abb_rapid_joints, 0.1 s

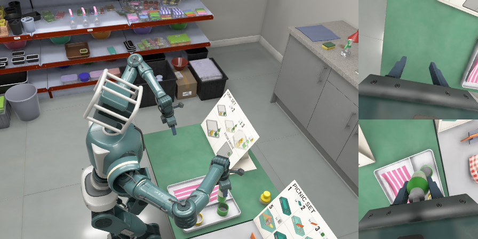R joints 116 61 -113 107 -86 80 -131, 472 -300 147, 18 -1 -98, -8 -100 0, 45. L joints 130 46 -121 132 -82 69 -99, 364 161 153, 21 -1 -98, 1 -100 1, 60. Torso joints 346. Base. Camera -42 -1071 1390, 25 70 -67, 95 -31 3
T_ROB_R: MoveAbsJ [115.8,60.6,-113.0,107.1,-85.9,79.5,-130.5], vmax, fine, tool0;
T_ROB_R: g_MoveTo 44.5;
T_ROB_L: MoveAbsJ [129.8,45.7,-120.7,132.3,-82.2,69.4,-99.3], vmax, fine, tool0;
T_ROB_L: g_MoveTo 60.2;
Set_torso [345.8];
Set_base [0.0,0.0,0.0];

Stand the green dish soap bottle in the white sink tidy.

T_ROB_R: MoveAbsJ [115.1,63.1,-113.3,105.8,-87.1,79.4,-131.5], vmax, fine, tool0;
T_ROB_R: g_MoveTo 40.7;
T_ROB_L: MoveAbsJ [129.8,45.7,-120.7,132.4,-82.2,69.4,-99.3], vmax, fine, tool0;
Set_base [-0.1,0.1,0.0];
